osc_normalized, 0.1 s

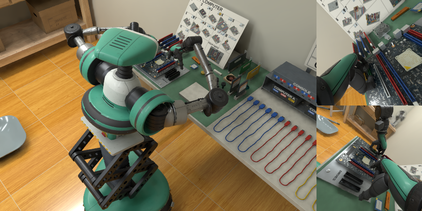R 482 87 930, -1 3 -100, 1 100 3, 65, tips 15 -8 124, 15 101 125, 6 43 74, -10 40 66, -21 39 59. L 492 315 870, -1 3 -100, -100 1 1, 13, tips 17 -27 108, 17 -65 109, 6 -45 63, -10 -42 56, -22 -42 50. Base. Camera -407 -819 1964, 43 51 -74, 76 -65 -1

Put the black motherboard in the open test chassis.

[0.041, -0.046, 0.041, -0.001, 0.000, -0.069, 0.01, 0.000, 0.000, 0.000, 0.000, -0.020, 0.000, 0.000, 0.000, 0.000, 0.000, 0.000, 0.000, 0.000, 0.000, 0.000, 0.000, 0.000, 0.000, 0.000, 0.000, 0.000, 0.70, 0.000, 0.000, 0.000, 0.001, -0.006, -0.006, 0.000, 0.000, 0.000, 0.000, 0.000, 0.000, 0.000, 0.000, 0.000, 0.000, 0.000, 0.000]
